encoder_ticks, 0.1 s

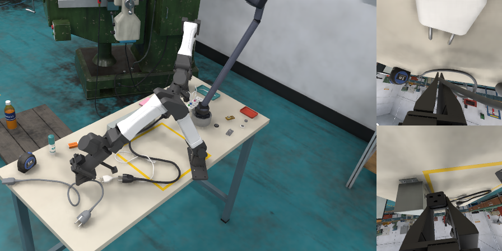R joints 76 0 122 20 109 21, 189 55 925, 46 48 -75, -74 67 -2, 32. L joints -19 29 99 8 83 -2, 553 451 878, 69 12 -72, -23 97 -6, 5. Camera 418 1539 2039, -18 -77 -61, -98 12 13
2917,2052,3433,2279,3292,2289,32,1831,2376,3172,2144,2996,2028,5

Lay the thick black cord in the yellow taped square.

2917,2051,3433,2279,3292,2289,28,1834,2376,3178,2144,2996,2027,0
